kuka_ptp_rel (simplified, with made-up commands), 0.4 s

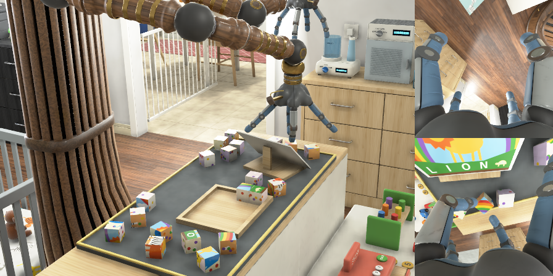R joints 5 80 -108 70 87 -70 -43, 712 104 84, -1 -1 -100, -35 94 0, 46, tips 0 -33 179, 146 0 158, 0 33 179, -143 0 160. L joints 14 65 60 81 -58 -113 9, 574 757 288, 0 0 -100, 0 -100 0, 195, tips 0 110 179, 110 0 179, 0 -110 179, -110 0 179. Torso joints 467. Base. Camera 1180 -1656 801, -38 85 -37, 92 39 -4

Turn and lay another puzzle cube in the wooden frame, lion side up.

R: PTP_REL {A1 -0.25, A2 -0.13, A3 0.03, A4 -0.40, A5 -0.01, A6 -0.03, A7 -0.12}
R: GRIP(46.6)
L: PTP_REL {A1 0.14, A2 0.05, A3 0.03, A4 -0.28, A5 0.03, A6 0.10, A7 0.07}
